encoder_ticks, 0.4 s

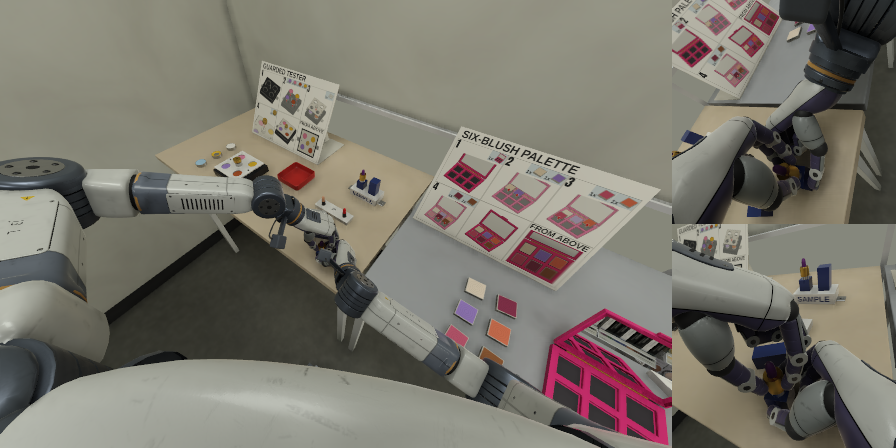R joints 17 14 -63 111 -19 -64 111, 453 102 16, 27 69 -67, 93 -37 0, 13, tips 16 28 124, 16 65 125, 7 45 62, -10 43 56, -22 42 51. L joints 82 51 -105 114 83 -37 -12, 452 104 57, 0 1 -100, -29 96 1, 13, tips 17 -33 124, 24 -60 126, 5 -63 125, -10 -40 61, -21 -39 55. Torso joints 738. Base. Head 9 52. Camera 124 12 592, 61 9 -79, 15 -99 0
2239,2210,1330,3311,1828,1322,3309,13,16,28,124,16,65,125,7,45,62,-10,43,56,-22,42,51,2983,2629,849,3349,2995,1632,1916,13,17,-33,124,24,-60,126,5,-63,125,-10,-40,61,-21,-39,55,738,0,0,2048,2148,2640

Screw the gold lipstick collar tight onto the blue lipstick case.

2238,2211,1330,3310,1827,1325,3310,0,16,42,120,17,52,121,7,45,62,-10,43,56,-21,41,51,2920,2538,962,3167,3336,1360,1250,1,17,-55,116,22,-49,122,5,-52,120,-10,-41,57,-21,-40,52,739,0,0,2048,2148,2640
